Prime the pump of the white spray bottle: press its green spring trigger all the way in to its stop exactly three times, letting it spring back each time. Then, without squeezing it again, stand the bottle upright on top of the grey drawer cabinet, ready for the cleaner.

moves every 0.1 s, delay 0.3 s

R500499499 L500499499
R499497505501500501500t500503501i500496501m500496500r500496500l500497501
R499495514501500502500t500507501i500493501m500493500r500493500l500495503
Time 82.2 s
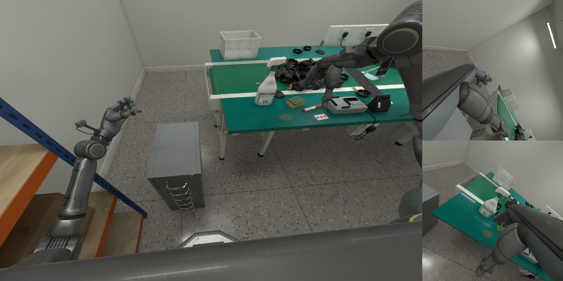C551 R592578369500600500490500600114t518487647i525624648m505625649r485625645l467623622e649577304 L411605387577487563561487422114t518513647i525376648m505376649r485375645l467377622e383643254

R499491528502499504500t500510501i500491500m500490500r500490500l500493504
R498488541503499506500t500511500i500490500m500489500r500490500l500494503
R498486552505499507500t500510500i500490500m500489500r500489500l501494503 L499499499
R497484559506499508500t500510500i500490500m500489500r500489500l500495502
R497482562506499508500t500511500i500490500m500490500r500489500l500494502
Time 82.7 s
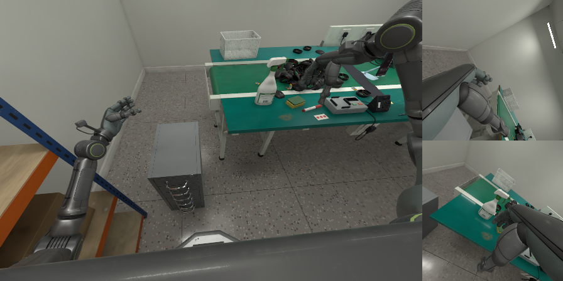C551 R592576376497600501490499599098t518498648i525613649m505614649r485614645l467615627e646579308 L411605387577487563561487422114t518513647i525376648m505376649r485375645l467377622e383644254

R496481563507499508500t500511500i500490500m500489500r500490500l500492502
R496481564507500508500t500510500i500489500m500489500r500490500l500490501
R496482564507500507500t500509500i500495500m500495500r500495500l500490500
R496483564507500507500t500502500i500496500m500495500r500495500l500496500
R495485565507500507500t500502500i500497500m500497500r500496500l500496500
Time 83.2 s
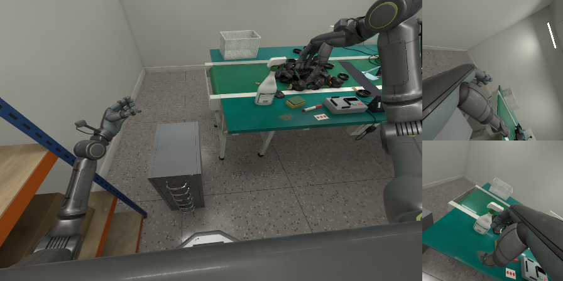C551 R590570400485599507489491599065t518514648i525597649m505597649r485597645l467603630e635579320 L411605387577487563561487422114t518513647i525376648m505376649r485375645l467377622e383643254

R494488565506501506500t500499500i500499500m500499500r500497500l500497500
R493491566505501506500t500510498i500494499m500498499
R491496563504501505500t500501500i500499500m500499500
R490500557503501505500t500503500i500497500m500498500
R490504547t500497500i500502500m500500501
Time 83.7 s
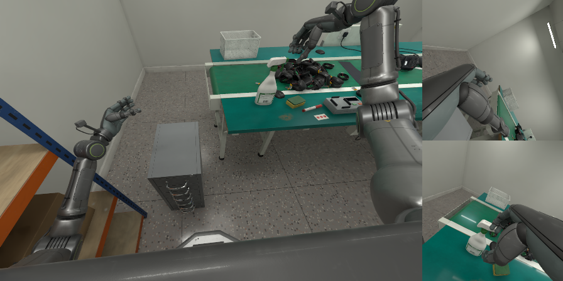C551 R588565426476596514490484598055t518519648i525591649m505592649r485592645l467595630e621575333 L411605387577487563561487422114t518513647i525376648m505376649r485375645l467377622e383643254

R492505536502501503500t500499500i500501500
R494504524
hold
hold
R500499501
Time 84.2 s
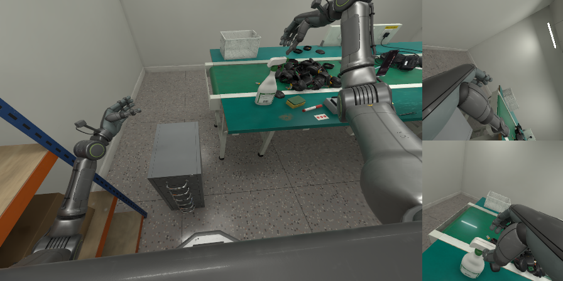C551 R585566444471594515491482598053t518520648i525591649m505591650r485592645l467594630e609568341 L411605387577487563561487422114t518513647i525376648m505376649r485375645l467377622e383643254

hold
hold
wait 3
R500498497
hold
hold
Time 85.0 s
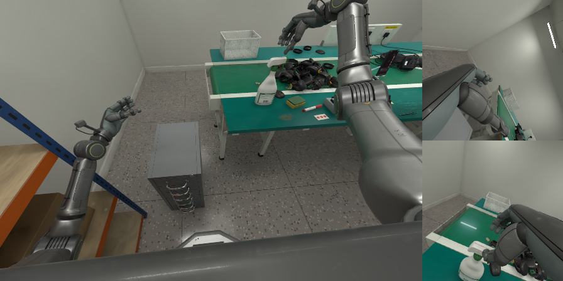C551 R584566446471594516492481598053t518520648i525591649m505591650r485592645l467594630e608568341 L411605387577487563561487422114t518513647i525376648m505376649r485375645l467377622e383643254

R500498498
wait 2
R497510498500501500500t500502500i500498500m500497499r500498500l500497500
R494522498500502500500t500505500i500495500m500495499r500495500l500495500 L500499499
R491535498499503500500t501510499i500495499m500497499
R489539499t500501500i500499500r500499500l500499500
R489535499t500501500i500498500m500497500r500498500l500497500
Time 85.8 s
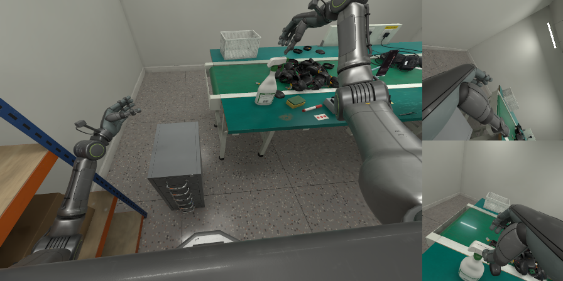C551 R584567445471594516492481598051t518521648i525590649m505590649r485591645l467593630e608570341 L411605387577487563561487422114t518513647i525376648m505376649r485375645l467377622e383643254

R492527498t499502501i500497501m500496501r500495500l500495500
R495516498i500496500l500495500
R497508498t500504500i500496500m500496500r500496500
Rt501511498i500493499m500496499
Rt500501500i500499500m500498500r500499500l500499500
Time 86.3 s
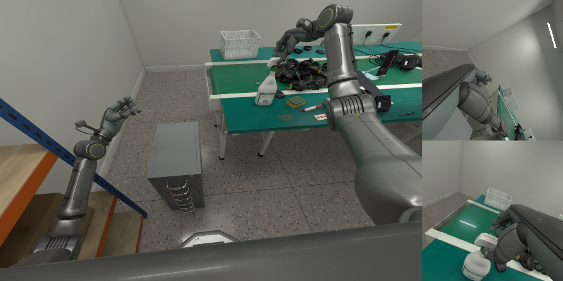C551 R581581445471594516494481598040t518527648i525585649m505584649r485585645l467586630e606580339 L411605387577487563561487422114t518513647i525376648m505376649r485375645l467377622e383643254

Rt500502500i500497500m500497500r500496500l500495500
Rt499501501i500496501m500496501r500495500
Rm500495500r500495500l500495500
Rt500504500i500495500m500495500r500495500l500495500
Rt500505500i500499500m500494500r500495500l500495500
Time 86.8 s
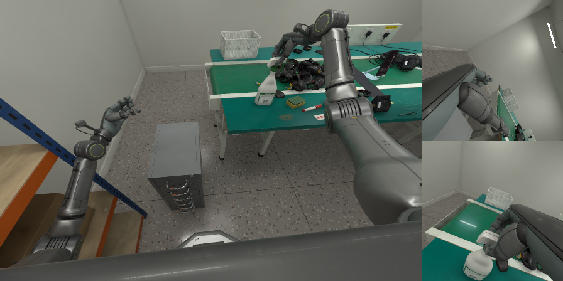C551 R580582445471594516494481598029t518533648i525579649m505580649r485580645l467582630e606580339 L411605387577487563561487422114t518513647i525376648m505376649r485375645l467377622e383643254

Rt500502500i500500499m500495500r500495500l500495500
Rt501508498i500493498m500498499r500494500l500495500
Rt502524492i499485496m500495497r500497499
Rt504538484i499479493m500491495r500495498
Rt504540482i499478492m500490496r501494498
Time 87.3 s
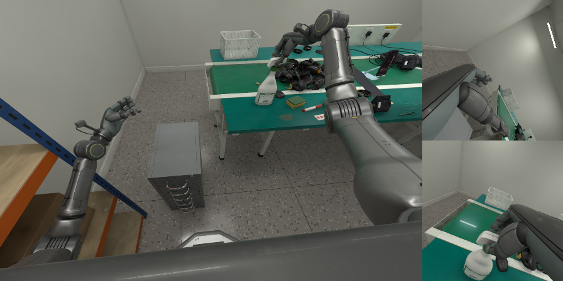C551 R580582445471594516494481598022t518535649i525576649m505574650r485573645l467574630e606580339 L411605387577487563561487422114t518513647i525376648m505376649r485375645l467377622e383643254

Rt504540482i499476491m501489495r501495498l501498500
Rr501495498
hold
Rl500498499
hold
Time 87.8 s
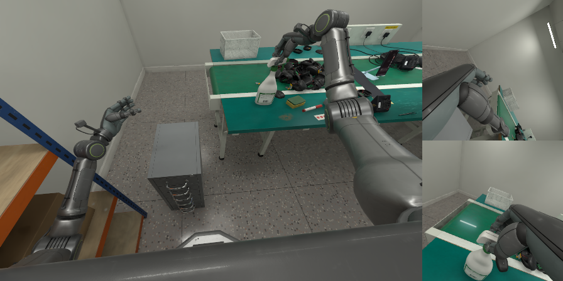C551 R580582445471594516494481598018t518538648i524574649m505573649r485572645l467571630e606580339 L411605387577487563561487422114t518513647i525376648m505376649r485375645l467377622e383643254

hold
R498493498
R495487496500501500500
R485479491501504500500
R473472485501507500500
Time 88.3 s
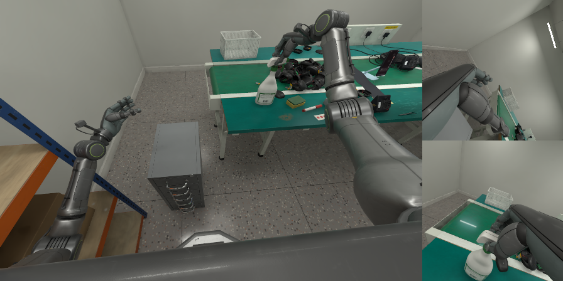C551 R580582445471594516494481598018t519538648i524575650m505573649r485571644l467569629e606580339 L411605387577487563561487422114t518513647i525376648m505376649r485375645l467377622e383643254

R459471477501510500500
R448473472500512500500
R440482469500514500500
R436489468500515500500t502539482m500490496r500497499l501500500
R435498467500515500500
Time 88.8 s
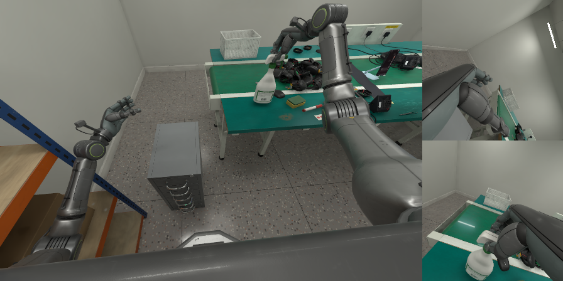C551 R572576441472594519502481598018t519538648i524574650m505573648r485571644l467569629e601583339 L411605386577487563561487422114t518513647i525376648m505376649r485375645l467377622e383643253

R437504467500514500500
R444511470500512500500
R454515475500510500500
R468517482499507500500
R480516488
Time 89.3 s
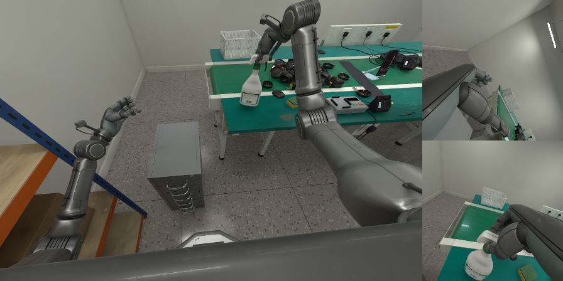C551 R548575429476594524521481596018t519538648i524574650m505573649r485571644l467570629e581594341 L412605387577487563561487422114t518513647i525376648m505376649r485375645l467377622e383643253

R490512493
R495508496
Rt501539482r501496499l499500500
hold
hold
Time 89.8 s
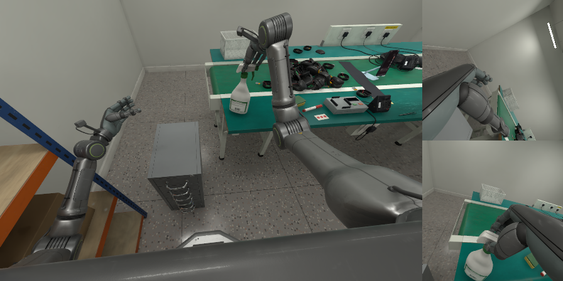C551 R537582424478594525528481594018t519538648i524575650m505573649r485571644l467570629e570602338 L412605387577487563561487422114t518513647i525376648m505376649r485375645l467377622e383643253

hold
R501500499 L509496503500501502500t500497501i500503501m500503500r500504500l500502501
R501503499t500530488i500481493m501492497r500496499l501499500 L519493507501502505500t500493501i500507501m500507500r500507500l500505503
R501504499t500511497i500493498m500497499r500499500l501500500 L533489513501505510500t500490501i500510501m500510500r500510500l500507504
Rt500499500i500501500m500501500r500501500l500501500 L544485518502507514500t500490500i500510500m500511500r500510500l500506503
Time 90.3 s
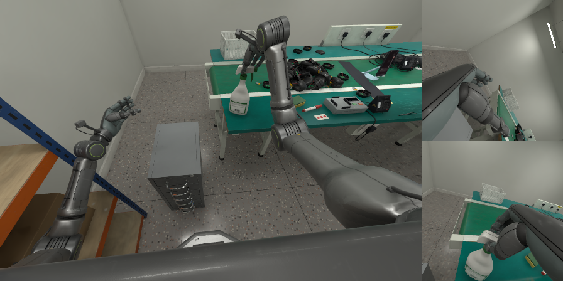C551 R537582424478594525528481594018t518538648i524575650m505573649r486571645l466570629e570602338 L412605387577487563561487422114t518513647i525376648m505376649r485375645l467377622e383643254

L554482523502509517500t500490499i500509499m500511500r500510500l501507503
Ri500501500m500501500r500501500l499502500 L561478526502510519500t500490500i500510500m500511500r500510500l500507503
Rt500499500m500501500r500501500 L566476528502511520500t500489500i500510500m500511500r500511500l500508502
Rt500498500i500502500m500503500r500503500l500503500 L568474528502512521500t500489500i500511500m500511500r500511500l500508501
R501496498t500493500i500506500m500507500r500508500l501508500 L569474527502513522500t500497500i500501500m500501500r500506500
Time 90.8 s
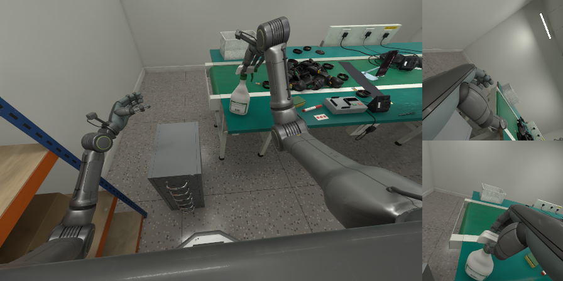C551 R537583424478594525528481594022t518536648i524577650m505574649r485572645l466571629e570602338 L426602393583498556556498417088t518497648i525392649m505391649r485390645l467389628e393644268

R503491497t500491500i501510499m500509500r500511500l500512501 L569474527502514523500t501484499i500507500m500504500r500505500l500506500
R505481496t500490500i501512499m500510500r500512500l500513501 L569474527502515524500t499500500i500502500r500502500l500502500
R508472495t500491500i501511499m500510500r500511500l501514500 L570473527502515524500t500498500i500504500m500505500r500503500l500503500
R511461494t500490500i501509500m500511500r500511500l501513499 L570473526501515525500t500491499i500505499m500504499
R516456492501500502500t500489500i500508500m500511500r500511500l502510499 L571473526501515525500t500499500i500501500m500502500
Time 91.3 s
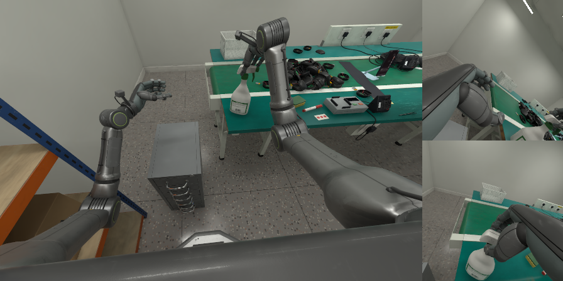C551 R537582424478594525528482594038t518528648i524585649m505583649r485582645l466582630e570601338 L452594403588521542540514410062t519482648i525403650m505401649r485403645l467400630e409637290

R524463484507504509500t500490500i500506500m500509500r500509500l501509500 L571472525501516526500t500502500
R533479476514507518500t500494500m500505500 L571472524501516526500
R541499474520510527500 L571473523501516526500
R544513475525511532500l500501500 L570473521501515525500
R545521477526511534500 L567474519501514525500
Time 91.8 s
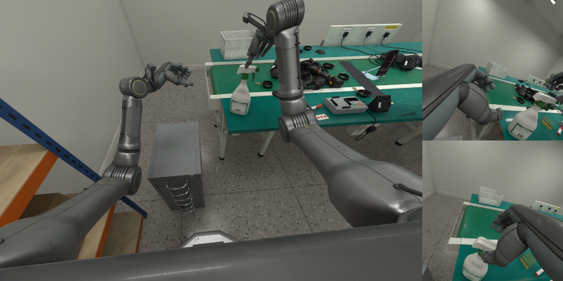C551 R543569421475592529531479593068t518513648i525599649m504599649r485599645l467600630e580595340 L479585413584549525514524404058t518482648i525406649m505406649r485405645l468402630e426620313

R545525477527510535500 L565474518502513524500
R545527476526509535500 L563475516502512524500
R548528475526508537500 L562476514503511523500
R548527474524507536500 L559477512503509522500
R546525475522505534500 L555480510503508521500
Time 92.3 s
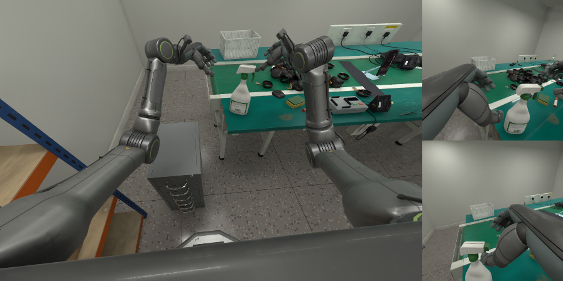C551 R558573414449561560555469578070t518512648i525599649m504600649r485600645l467602630e607617315 L505577421566574510486525404060t518483648i525405649m505406649r485405645l468402630e444594329

R540522477519503530500 L547483508503506518500
R531518482515501523500 L537487506503505515500
R521513486510499516500 L526490504503503510500
R511507492506499509500 L514494502503502506500
R505503495
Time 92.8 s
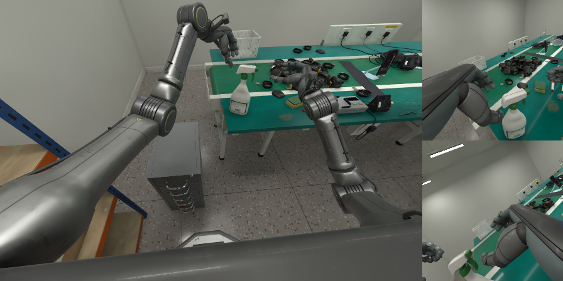C551 R575580407438515577573477564070t518512648i525599649m504600649r485600645l467602630e622631286 L526570426544590505467521408060t518483648i525405649m505406649r485405645l468402630e460569334

L501498499501500501500
hold
hold
hold
hold
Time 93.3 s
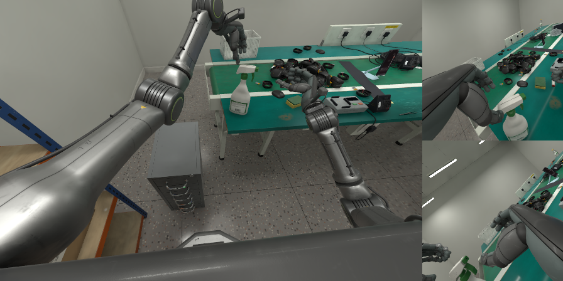C551 R580582404436502577575481563070t518512648i525599649m504600649r485600645l467602630e624632281 L531568427537593506463521410060t518483648i525405649m505406649r485405645l468402630e464564334

hold
R498498500 L498498497
L497498497
hold
L498498498
hold
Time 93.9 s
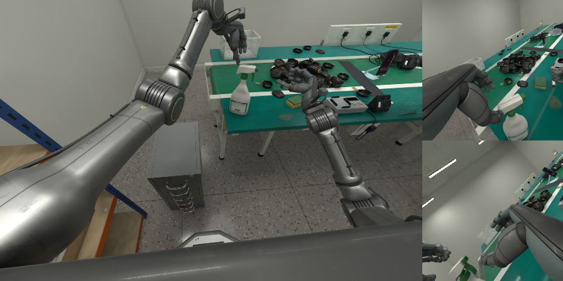C551 R580582404436502577575481563070t518512648i525599649m504600649r485600645l467602630e624632281 L531568427537593506463521409060t518483648i525405649m505406649r485405645l468402630e464564334

hold
L504509498t500498500i500502500m500502500r500502500l500502500
L508522497t500497500m500501500r500504500l500504500
L513536496500499499500t501486499i500507499m500503499
L516543494t500498500i500502500m500502500
L515543494t500493500i500505500m500503500
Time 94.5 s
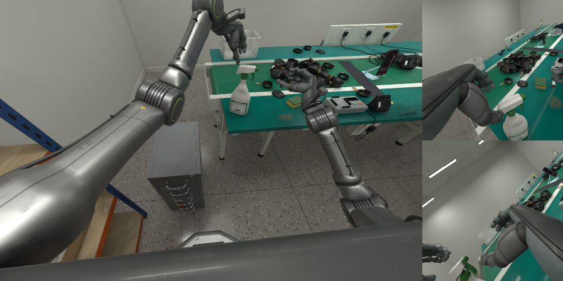C551 R580582405436502577575481563070t518512648i525599649m504600649r485600645l467602630e624632281 L532571427537593506463521409057t518482648i525407649m505407649r485406645l467404630e465565334

L513539493t499502500i500501500m500501500r500502500l500502500
L509530495t499497500i500504500m500503500r500505500l500505500
L506522495t500497500i500505500m500505500r500505500l500505500
L503512497t500497500r500505500l500505500
Lt500497500i500505500m500504500r500505500l500505500
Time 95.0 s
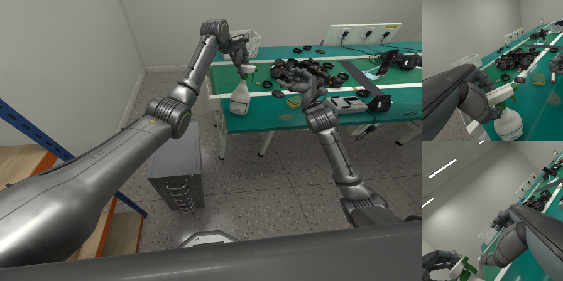C551 R580582405436502577575481563070t518512648i525599649m504600649r485600645l467602630e624632281 L537586425537592506464521409046t518475648i525412649m505410649r485410645l467408630e469576330

Lt500497500i500505500m500504500r500505500l500505500
Li500505500m500504500r500505500l500505500
Lt500502500i500505500m500504500r500505500l500505500
Li500505500m500504500r500505500l500505500
Li500505500m500504500r500505500l500505500
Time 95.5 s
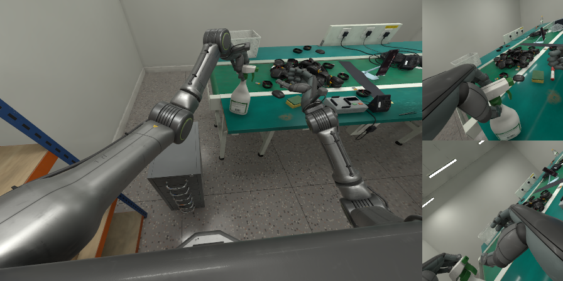C551 R580582405436502577575481563070t518512648i525599649m504600649r485600645l467602630e624632281 L538590425537593507464521409034t518471648i525421649m505417649r485419645l467416630e469578329

Rt519507501i501512499m500505501r500501500 Li500500499m500504500r500505500l500505500
Rt551536492i503534493m500521502r499513500l499504499 Lm500504500r500505500l500505500
Rt564564473i505552482m500552494r497538495l494516494 Li500498500m500504500r500505500l500505500
Rt543583453i506555470m501568478r495559480l490528487 Lm500504500r500505500l500505500
Rt500580446i504536475m501551477r495551477l488533479 Li500499500m500505500r500505500l500505500
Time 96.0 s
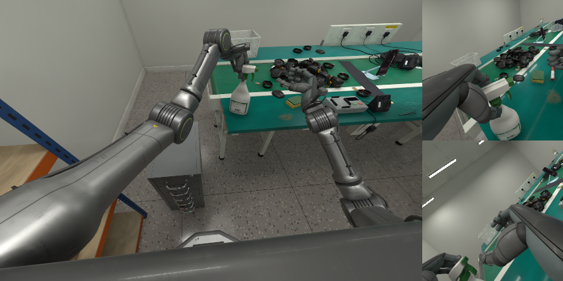C551 R580582405436502577575481563072t541521649i526614648m504607651r485603645l467603630e623632281 L538590425537593506464521409033t518473648i525423649m505423649r485426645l467424630e469578329

Rr497527483l491527478 Lt500496500i500501500m499500500r500499500l500499500
Rt487519486m500511490r499511490l496511490 Lt500495499i500502499m500499499
Rt500497503i496488512m500497502r500504496l499504495 Lt500494499i500503499m500500499
Rt497482513i489454531m499453522r501475516l501491508 Li500503500r500501500l501500500
Rt485467516i489416533m500394507r505414517l506452519 Li500503500r500501500l500501500
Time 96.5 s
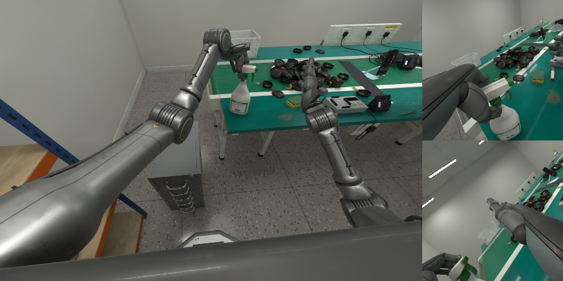C551 R580582405436502577575481563034t572621588i532669618m505677627r479666622l453643605e624632281 L538590425537593506464521409030t518471648i525422649m504425649r485430645l467428630e469578329

Rt469455508i494407517m502389463r508386475l516413497 Lt500497500m500502500
Rt461451494i499439502m503429440r507414444l517419463 Li500503499
Rr504467445l506454452
Rt483481494i500495499l506489467
Rt494496497i500496499m500499496r500500491l504500488
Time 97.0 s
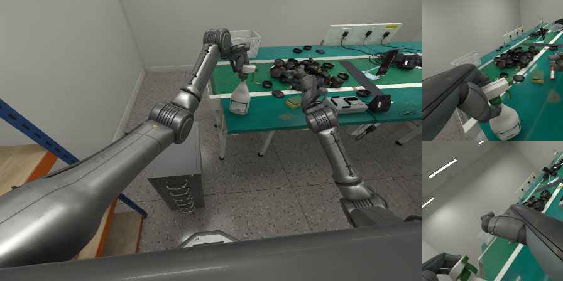C551 R579582405436502577575481563000t544573603i520569651m507555605r487552605l467556605e623632281 L538590425537592507464521409029t518470648i525422649m505426649r485430645l467428630e469578329

Rt496497498i500493498l501501495 Lt501491498i500505499m500503499
Lt502476493i499513496m500507497
Lt504463486i499520493m501511495
Lt504461485i499522492m501512495
Li499523492m501513495r500501500l500501500
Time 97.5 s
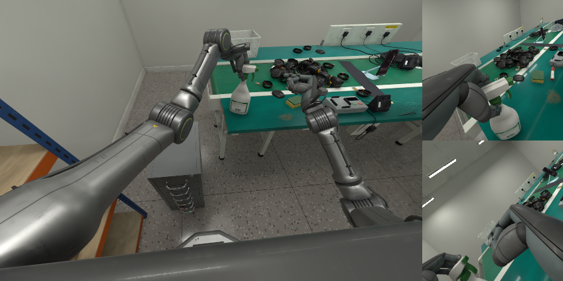C551 R580582405436502577575481563000t526553596i520558649m507552589r488548579l473547572e623632281 L538590425537593506464521409026t518469647i525423649m505426649r485430645l467428630e469578329

R498498499 Li498524492
R489498500 L498494498
R478498502 L498488497
R462497504 L495480496501501500500
R450496506500501500500 L493471493
R443495506 L487465487501502500500
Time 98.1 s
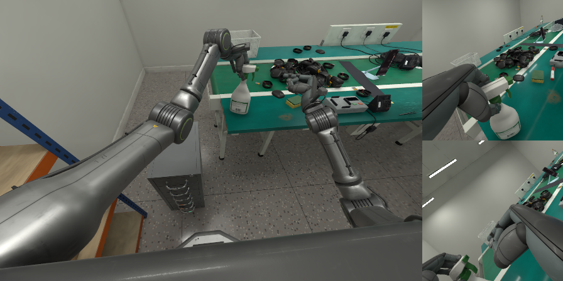C551 R578582405436502577575481563000t525553595i520557648m507552589r488548579l473547571e621633282 L538590425537593506464521409024t518467647i525423649m505426649r485431645l467429630e469578329

R444496506 L481464483500503500500
R452496505 L478471481
R462497504 L480480483500502500500
R476498502 L486488487
hold
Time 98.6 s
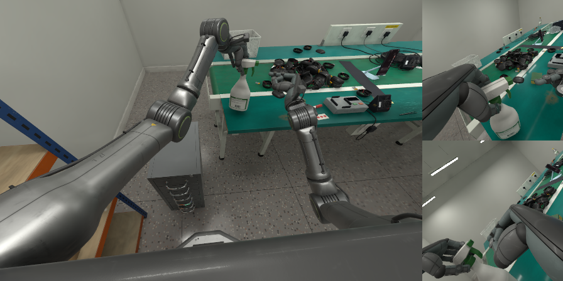C551 R560582407437502577576481563000t525553595i520557648m507552588r488548579l473547571e596642290 L535580422537593506462521410025t518467647i524423649m505427649r485431645l467429630e467578330

L496495495500501500500
hold
hold
L498496498
hold
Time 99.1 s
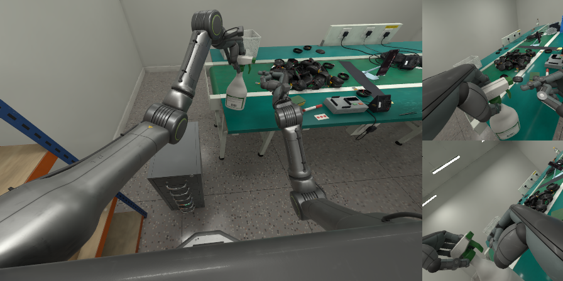C551 R553582408437503577576481563000t525553595i520557648m507552588r488548579l473547571e588644291 L531577418537593506461521411025t518467647i524423650m505427649r485431645l467429630e465580330

hold
hold
R499498498
hold
L499496498
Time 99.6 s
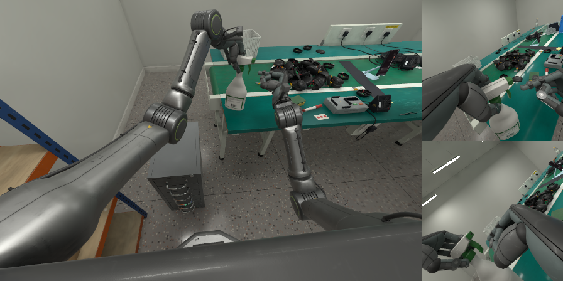C551 R552581409437503577576481563000t525553595i520557648m507552588r488548579l473547571e588644291 L531577418537593505460521411025t518467647i524423650m505427649r485431645l467429630e465580330

R499498498
hold
hold
R493498502
R487498506
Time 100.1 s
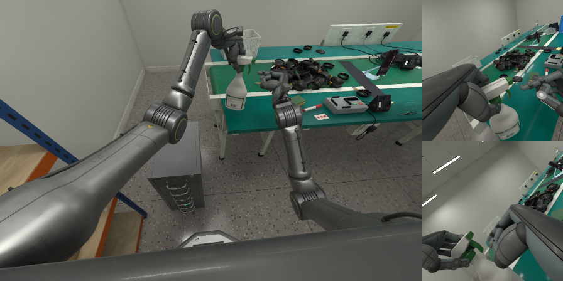C551 R552581408437503577576481563000t525553595i520557648m507552588r488548579l473547571e588644291 L531577418537593505460521411025t518467647i524423650m505427649r485431645l467429630e465580330

R480498509
R476498510
R473498509
R471497507
R473498506
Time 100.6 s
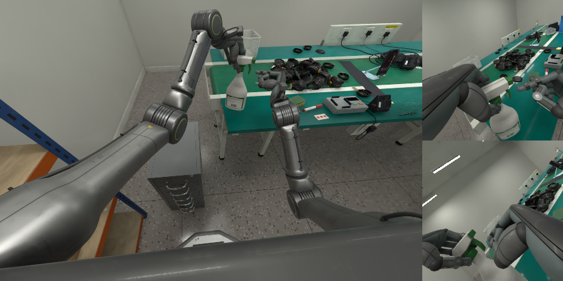C551 R549581411437503577576481563000t525553595i520557648m507552588r488548579l473547571e582644293 L531577418537593505460521411025t518467647i524423650m505427649r485431645l467429630e465580330

R477498505
R482497504
Ri500498499
Ri501497499
hold
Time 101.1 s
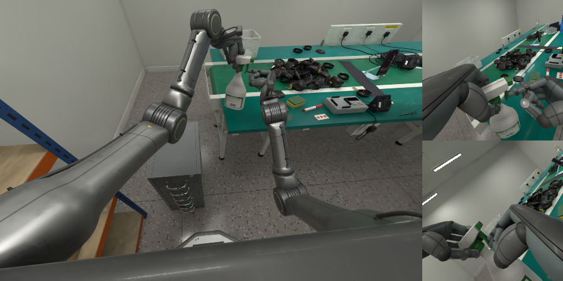C551 R540582413437503577576481562000t525553595i520559649m507552588r488548579l473547571e572644295 L530577419537593506461521410025t516467647i524424649m504426649r485431645l467429630e465579330

Ri500499500
Ri500498499
R496496501i500496499
R504496498 Lt509463486i500523491m501515494
R513496495i500498500
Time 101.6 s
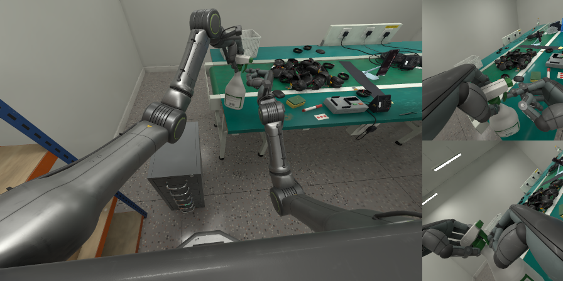C551 R539582414437503578576481562000t525553595i520559649m507552588r488548579l473547571e571644295 L529577419537593506461521410025t514467647i524424649m504425650r485431645l467429630e464579330

R521497492i501495498
R524497492 L504497495
R518497494
R509498497i500499500 Lt508462485m501513494
R496499501i500501500
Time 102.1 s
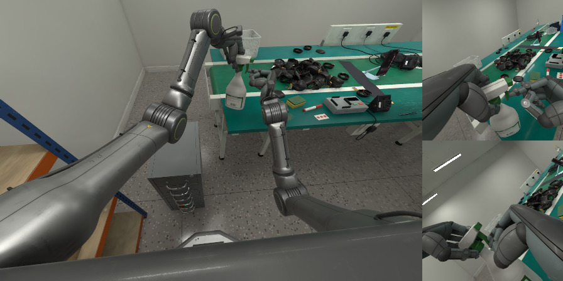C551 R544581412437503577576481562000t525552595i521555647m507552588r488548579l473547571e578644294 L530577418537593506461521410024t516467647i525424649m504426649r485431645l467429630e465580330

R485499504
R478498506i500502501
R476498506
R478497505i499503501
R482496504i499503501
